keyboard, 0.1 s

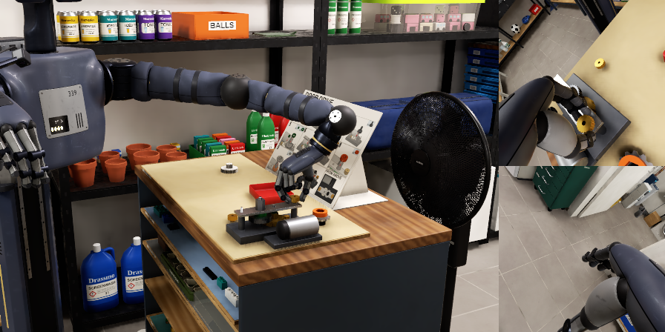R -373 285 909, 0 100 0, 82 0 -57, 96, tips 15 -12 123, 21 106 124, 4 106 125, -13 107 122, -28 104 102. L 113 495 1373, 0 100 0, 100 0 10, 20, tips 15 -28 124, 24 -63 125, 6 -63 125, -10 -40 65, -21 -39 59. Base. Camera 590, 0 29 96, 100 0 0

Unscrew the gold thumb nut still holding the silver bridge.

L> x16 thumb 0 -1 0
